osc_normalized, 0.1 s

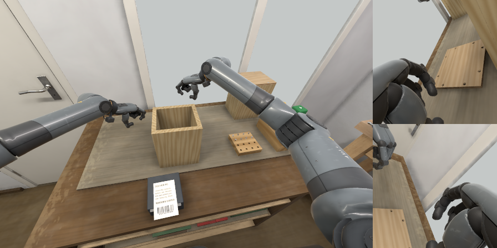R 735 -95 204, 12 16 -98, 62 76 20, 19, tips 18 22 108, 26 70 109, 6 44 75, -13 40 67. L 677 167 111, 10 -13 -99, -65 74 -16, 19, tips 17 -21 107, 26 -70 108, 6 -44 74, -13 -40 67. Base. Head -8 43. Camera 133 -11 575, 73 -10 -68, -14 -99 0

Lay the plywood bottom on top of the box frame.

[0.023, 0.002, -0.147, 0.011, -0.010, 0.020, 0.59, 0.000, 0.000, 0.000, 0.000, 0.000, 0.000, 0.000, 0.000, 0.000, 0.000, 0.000, 0.000, 0.077, -0.108, -0.059, -0.012, -0.014, -0.014, 0.58, 0.000, 0.000, 0.000, 0.000, 0.000, 0.000, 0.000, 0.000, 0.000, 0.000, 0.000, 0.000, 0.000, 0.000, 0.000, 0.000, 0.000]
